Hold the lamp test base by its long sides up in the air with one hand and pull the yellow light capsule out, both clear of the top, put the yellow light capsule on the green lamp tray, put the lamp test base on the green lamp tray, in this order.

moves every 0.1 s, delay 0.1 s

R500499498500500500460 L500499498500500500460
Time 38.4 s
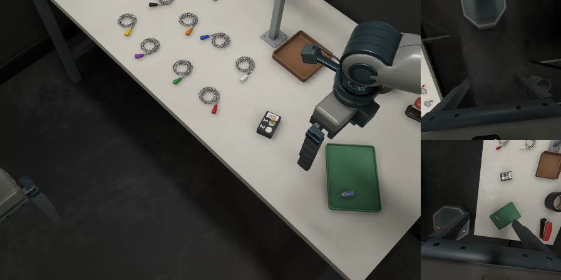C563 R558694346500600500572500569128e630614302 L425682294500600500428500431128e413631211

R499502500501502502460 L504501500500498498460
R499507501501504505460 L511504502500496496460
R498513504502508508470 L522508506500492493468
R497518506503510511500 L531512510500489490500
R497522508504512513500 L539514514501486487500
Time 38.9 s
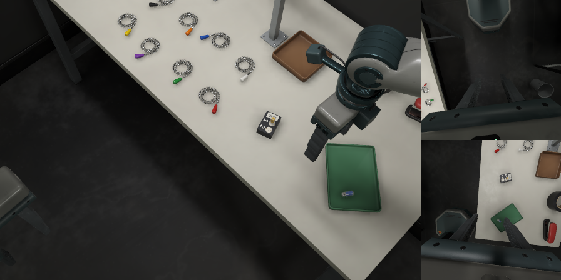C563 R557698348493600502577505564068e634620301 L431684296506600500433504426058e415633213

R496523509504513515500 L545517516501484485500
R496523509504514515500 L546517517501483484500
R495522508504514514500e523552496 L547517517500483484500
R495522509504514514500e520541493 L546517517500483484500
R494523510503513514500e516523491 L546518517500483484500
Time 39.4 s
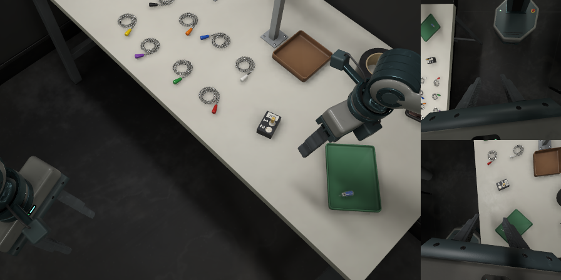C563 R556708352473596510586519548068e646640299 L450692304527596504455517412058e417642218

R495523511503514513500e512510491 L547518518501483483500
R495524513502515512500e509506493 L548517518501482483500
R495525515501517511500e504510498 L548517519501482483500
R495525519500518510500e500517503 L548517519501482483500
R494525522498519508500 L548517520501482483500
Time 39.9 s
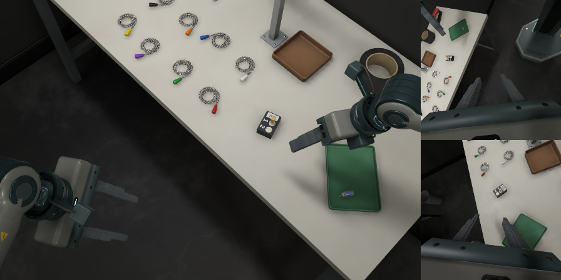C563 R553718358461590520590533529068e649643297 L469699312546587514483525405058e418654220

R493524525496519505500 L548517520501482483500
R492523526494519502500 L547516520501482483500
R493521527492518498500 L547516520501482482500
R493519527490517495500 L547516520501482482500
R492515527489516493500 L547516520501482483500
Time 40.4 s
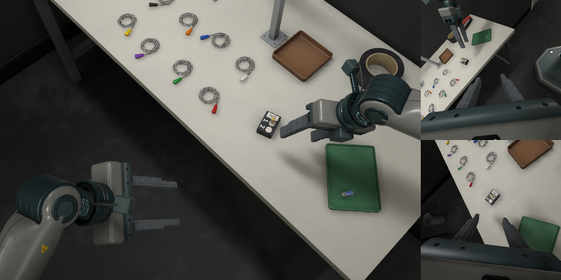C563 R550728370464591521593537501068e642672303 L489707321561574529514526404058e420667221

R490513525488515492500 L546516520501482483500
R490511525488514491500 L545516520501482483500
R490510524487513490500 L544516520501482483500
R491509524487513490500 L545516520501482483500
R491509524487513490500 L545515520501482483500e519526507
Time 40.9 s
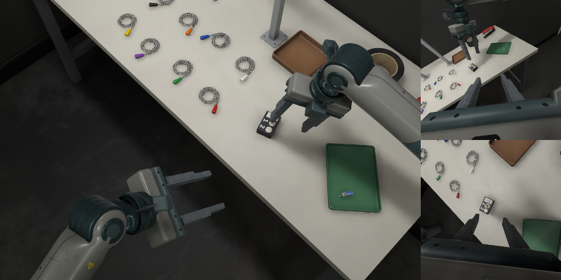C563 R546734381478597509594523477068e617689314 L508714331567559546544519412058e425680223

R491509524487513490500 L543515519501483484500
R491508523488512491500 L538513517501484485500
R492507521489511491500 L530511513501488488500
R493505518490510492500 L523507509501490491500
R495503514492508494500 L518505507501493493500
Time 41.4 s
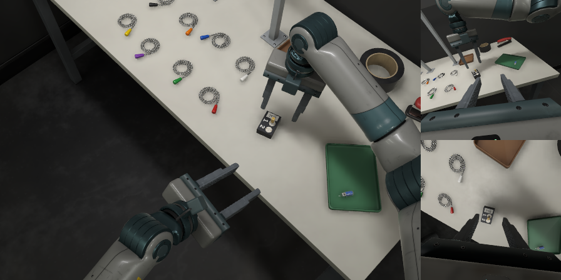C563 R543738391491599493591506458068e592688323 L522720338566545560564509424058e432687225

R497501509495506495500 L513504504500495495500
L507502502500497497500
hold
hold
hold
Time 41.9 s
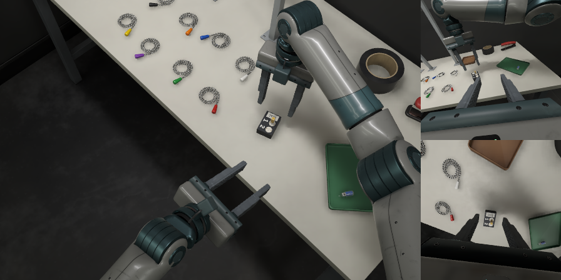C563 R542739394495599489588500453068e583684325 L526721340565542563568506427058e434689226

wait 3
R500498498 L501498497
R500497496 L501497496
hold
R500497497
hold
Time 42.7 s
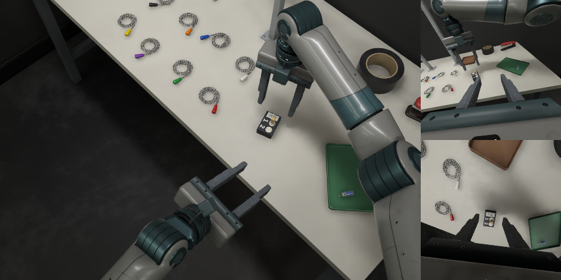C563 R542739393495599489588500453068e584685325 L526721339565542563568506427058e434689226

hold
R500500498
R499510497
R498522496
R498530496500500501500
R498531496
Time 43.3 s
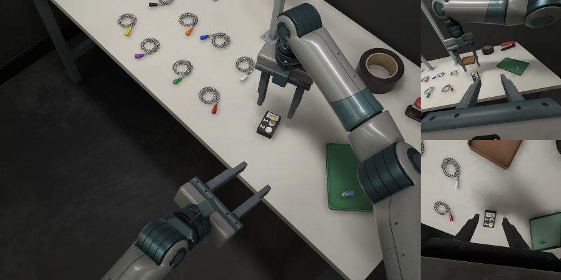C563 R542743393495599489588500453068e583687324 L526721339565542563568506427058e434689226

R498526496
R498522495
R499514496
hold
hold
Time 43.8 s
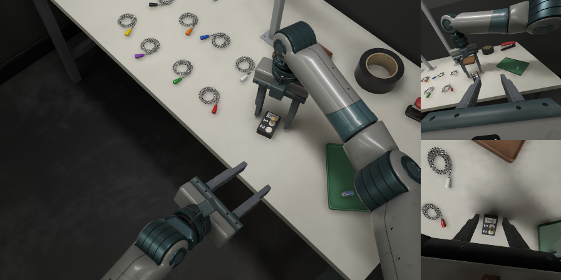C563 R541753392494599489588500453068e583692323 L526721339565542563568506427058e434689226

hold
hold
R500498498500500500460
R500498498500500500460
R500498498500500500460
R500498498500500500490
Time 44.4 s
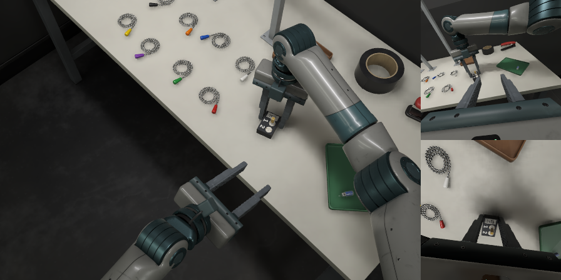C563 R541754392494599489588500453039e583692323 L526721339565542563568506427058e434689226

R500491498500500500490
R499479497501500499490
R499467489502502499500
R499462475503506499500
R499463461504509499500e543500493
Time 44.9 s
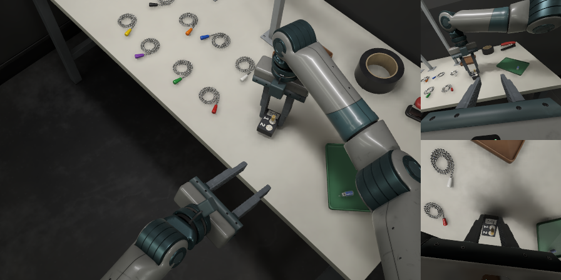C563 R540747391495599491588500452041e588691322 L526721340565542563568506427058e434689226

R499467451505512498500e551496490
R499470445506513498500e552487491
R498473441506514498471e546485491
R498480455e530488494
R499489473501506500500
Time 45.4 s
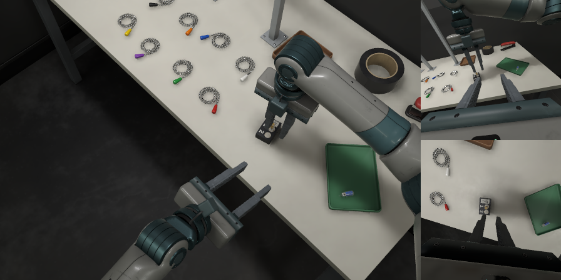C563 R540734371497600502578504438009e608687319 L526721339565542563568506427058e434689226

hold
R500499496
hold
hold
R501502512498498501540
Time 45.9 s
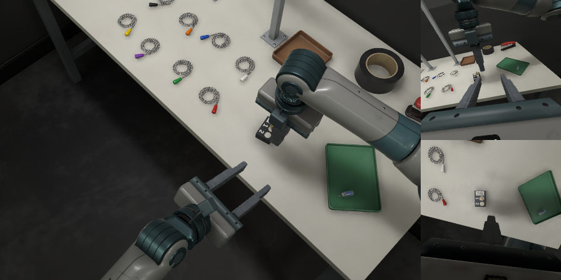C563 R540733367497600502576504435000e610686318 L526721340565542563568506427058e434689226

R502506527496495502540
R503511543494492502540
R503513549493491502529
R503512545494492502500
R502509536495494502500
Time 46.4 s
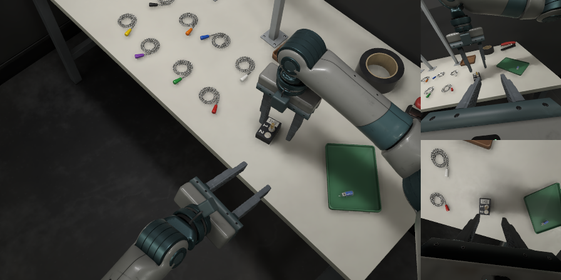C563 R541737381494600494581501442068e597686322 L526721340565542563568506427058e434689226

R502505523498496501500
R501502512
R501500505501499500500
hold
hold
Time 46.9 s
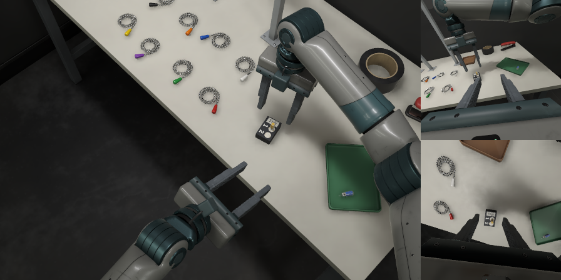C563 R541739389493599490584500446068e590684324 L526721339565542563568506427058e434689226

hold
R500510498500499500500
R500521497
R499529496
R499529496
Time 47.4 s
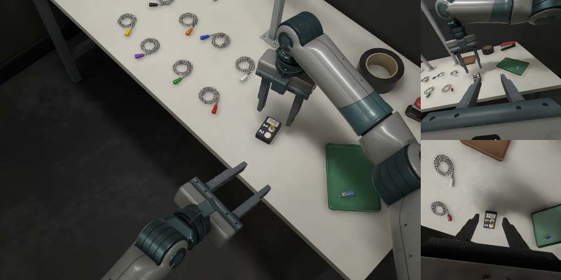C563 R541745389493599490584500446068e590686323 L526721339565542563568506427058e434689226

R499526496
R499522496
R499514497
hold
hold
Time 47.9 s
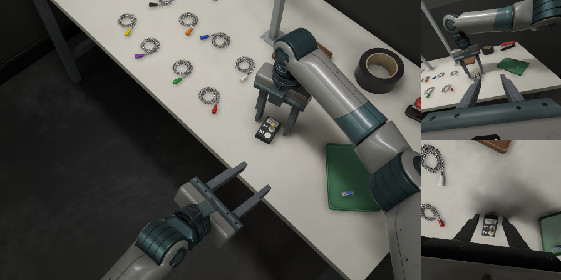C563 R541753389493599489584500446068e590690322 L526721339565542563568506427058e434689226

R500499498
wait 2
R500498498500500500460
R500498498500500500460
R500498498500500500460
hold
R500498498500500500460
R500499498501500500461
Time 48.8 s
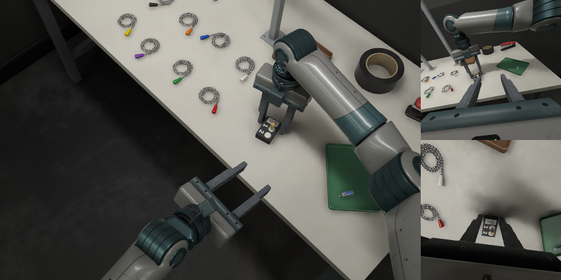C563 R541753388493599489584500446039e590690322 L526721339565542563568506427058e434689226

hold
hold
R500492498
R500481497
R499469490501502499500
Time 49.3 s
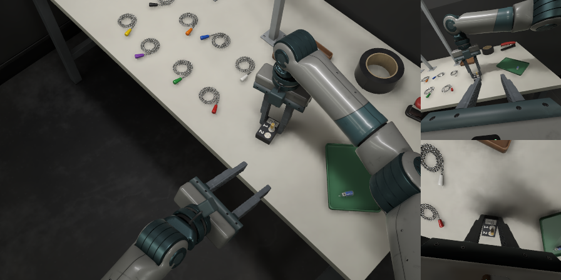C563 R541753388493599490584500446039e591690322 L526721339565542563568506427058e434689226

R499463479503504499500
R499463466504507498500e533494494
R499467456506509498500
R499469449506510498500
R498471446506510498500
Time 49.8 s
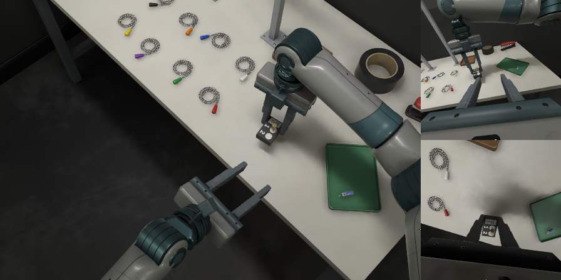C563 R540739378495600497580502440039e605688320 L526721339565542563568506427058e434689226

R498472447506510498500e528491493
R498473449505510498500e524485495
R499477456504509498500e518485497
R499481465503508498500
R499487475502505499500
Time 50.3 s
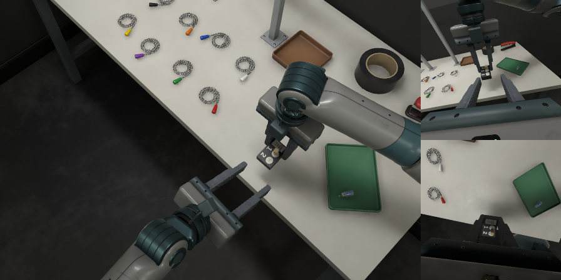C563 R540729358498600507571506430039e615683317 L526721339565542563568506427058e434689226

R499492485
hold
R500497496500501500500
hold
hold
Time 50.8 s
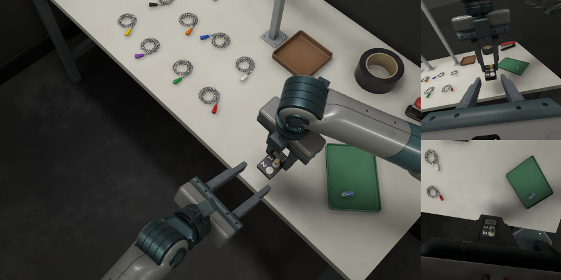C563 R540727353499600508568506427039e616682317 L526721339565542563568506427058e434689226

hold
L507504505501500500500
R500499499 L515509512501499499500
L520512516502499499500
L519512516
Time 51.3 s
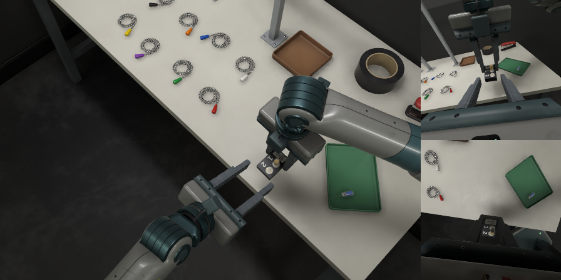C563 R540726353500600508568506427039e616682317 L529723343565541564568506427058e439691228

L516510514
R500498498 L514508512
L509505507
L505501503
hold
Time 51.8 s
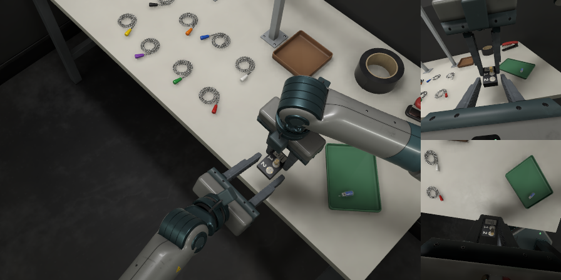C563 R540727353500600508568506427039e616682317 L534727348565540565568507427058e447694231

hold
hold
L500498498500500500460
L501498498500500500460
L501498498500500500460
hold
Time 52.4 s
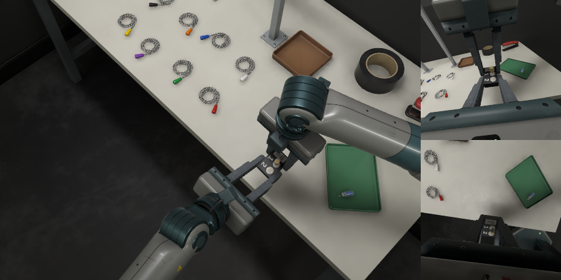C563 R540727353500600508568506427039e616682317 L535727348565540565568507427039e447694231

hold
hold
R500499499500500500516
hold
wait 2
R499497497499500502500
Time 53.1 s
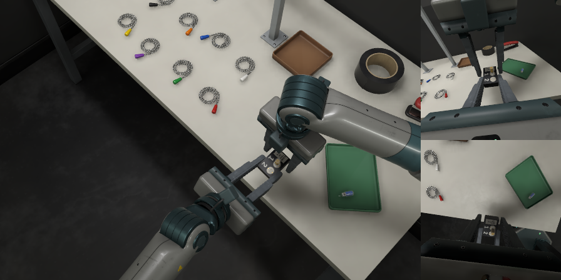C563 R540727353500600508568506427055e616682317 L535727348565540565568507427039e447694231

R499495496495500506500
R498493495491499510500
R498491495487499514500
R498489494486498516500
R497489494485499518500
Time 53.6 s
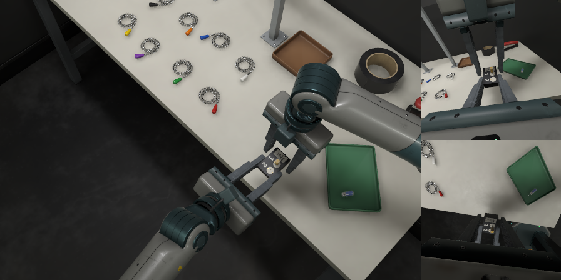C563 R539724352486599495568506427055e620681316 L535727348565540565568507427039e447694231

R497490494484499518500
R497492494484499519500
R497494494484498519500
R498495494484498518500
R498496495484499518500
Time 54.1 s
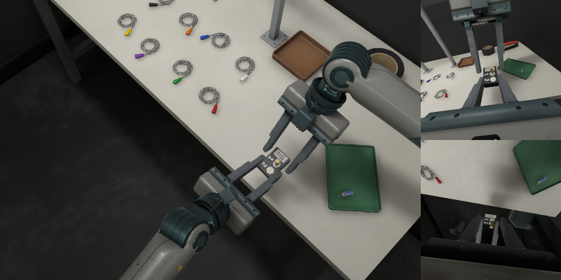C563 R538722350462588472568507427055e626681313 L535727348565540565568507427039e447694231

R498496495483499518500
R498496495484499518500
R499496495484498518500
R499496495484498518500
R499496495484498518500
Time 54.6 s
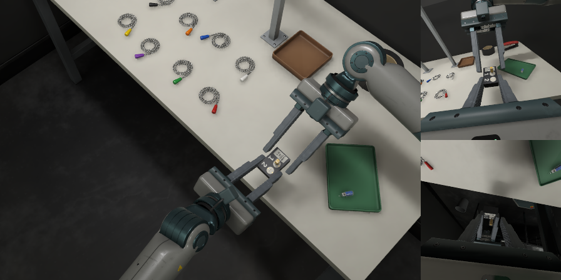C563 R537721349442567453568507427055e626686311 L535727348565540565568507427039e447694231

R498496494484499518500
R497496494484499518500
R496497494486499516500
R497498494488499513500
R498498495492499509500
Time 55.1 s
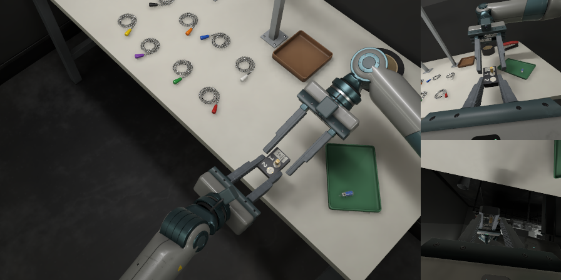C563 R536720347430539440567507427055e621694311 L535727348565540565568507427039e447694231

R499498496495499505500
hold
hold
hold
R500499498500500500460
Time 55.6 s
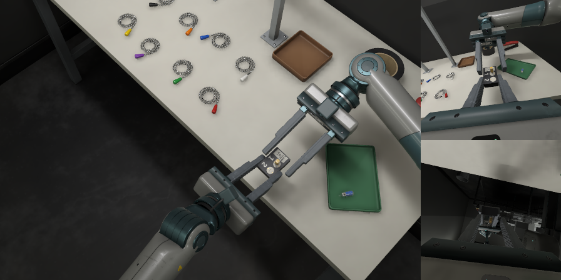C563 R536720346429533438568507427055e620696311 L535727348565540565568507427039e447694231

R500499498500500500460
R500499498500500500460
R500499498500500500477
hold
hold
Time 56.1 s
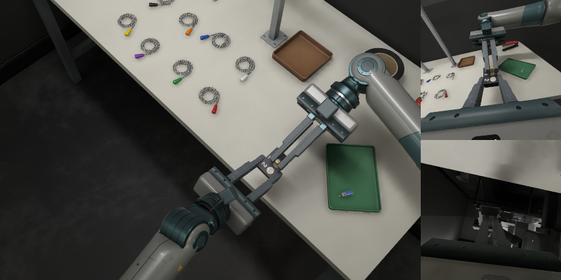C563 R536720346429533438568507427011e620697311 L535727348565541565568507427039e447694231

R500498498
R500494497
R499488497
R499482496 L500499498
R501478497
R511479506
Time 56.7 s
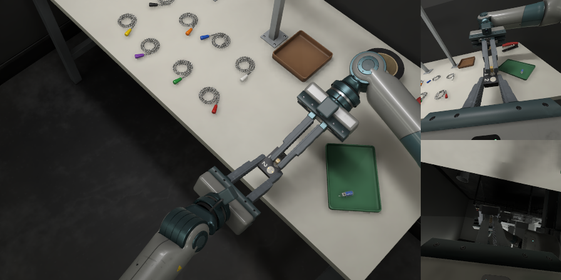C563 R536716346429534438568507427011e621695311 L535727348565540565568507427039e447694231

R522482517
R528486523
R527490523
R519494515
hold
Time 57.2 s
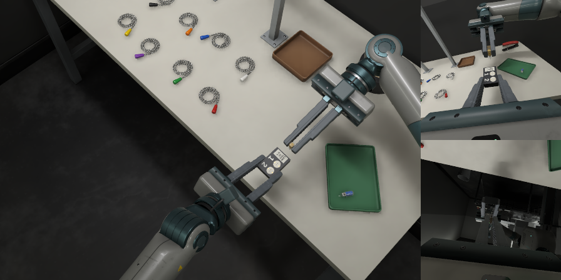C563 R545710354429533438568507427011e617691314 L535727348565541565568507427039e447694231

hold
hold
hold
R503503497502501497500
R507507496504503493500
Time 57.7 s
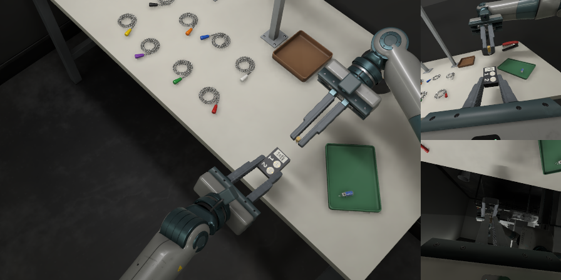C563 R546710355429534438568507427011e617691314 L535727348565540565568507427039e447694231

R513512495506505488500
R518515494508506484500
R521518494509507482500
R523519494510507480500e534473487
R524520494510507480500
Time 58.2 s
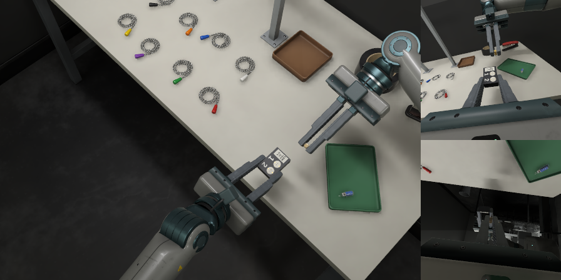C563 R553717353434555448562501422011e630684309 L535727348565540565568507427039e447694231

R525520494510507479500
R525520494510507480500
R525519494510507479500
R525518494511508480500
R525518494511508480500
